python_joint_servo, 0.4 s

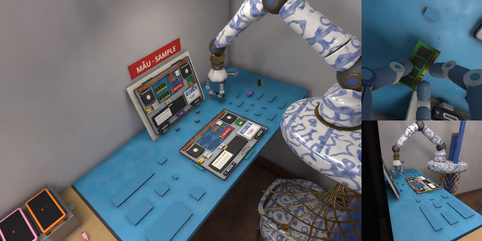R joints 1 51 1 88 -1 41 -90, 585 -4 52, 0 0 -100, 0 100 0, 23, tips 0 -22 147, 14 11 145, -14 11 145. Torso joints 578. Base. Camera 4 794 775, 56 -49 -67, -74 -67 -12
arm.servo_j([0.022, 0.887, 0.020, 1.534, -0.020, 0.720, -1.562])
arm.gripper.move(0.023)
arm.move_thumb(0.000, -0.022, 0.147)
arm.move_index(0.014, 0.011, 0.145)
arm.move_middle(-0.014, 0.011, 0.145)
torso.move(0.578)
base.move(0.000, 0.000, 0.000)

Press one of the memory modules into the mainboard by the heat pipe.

arm.servo_j([-0.026, 0.833, 0.098, 1.643, -0.105, 0.678, -1.706])
arm.gripper.move(0.008)
arm.move_thumb(0.000, -0.016, 0.145)
arm.move_index(0.012, 0.006, 0.144)
arm.move_middle(-0.012, 0.007, 0.144)
